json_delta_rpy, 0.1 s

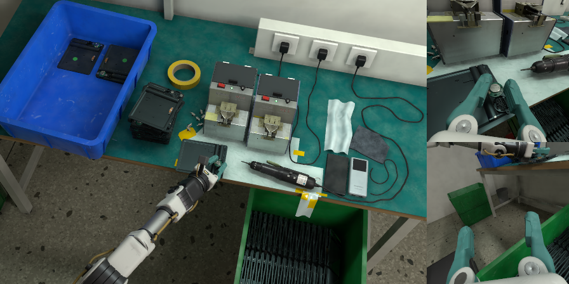R 343 -363 -17, 52 85 -7, 85 -52 4, 72. L 723 -162 39, 87 -42 -27, -47 -87 -17, 17. Camera -16 -225 1328, 53 6 -84, 19 -98 5

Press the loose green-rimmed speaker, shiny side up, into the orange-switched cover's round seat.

{"left": {"position": {"x": -0.7, "y": -1.6, "z": 0.0}, "grip": 0.17}}
